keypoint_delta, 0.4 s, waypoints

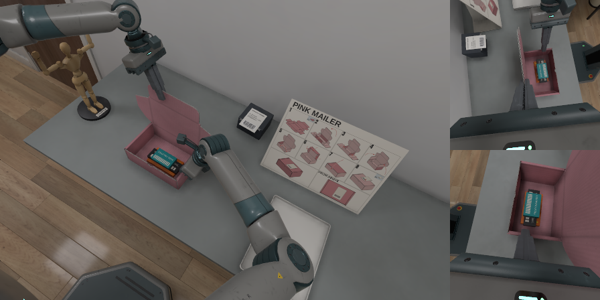R -65 827 442, -37 91 22, 51 0 86, 0. L -148 646 621, 29 94 -18, -51 -1 -86, 2. Base. Camera 918, 8 84 54, 100 -10 0

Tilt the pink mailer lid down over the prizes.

R500504501500500498500501498 L464518440554485593548469583 B500500500
